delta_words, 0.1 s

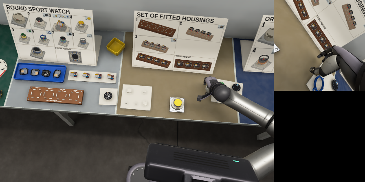R 320 1108 445, 0 100 -1, -3 1 100, 24, tips 12 14 104, 13 64 105, 5 37 62, -8 34 55. Base. Camera 1165, -1 93 36, 100 1 0

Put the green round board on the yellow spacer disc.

R right 60 down 8 away 26 ccw 2 open 1t500500500i500500500m500499500r500500500 B500500500
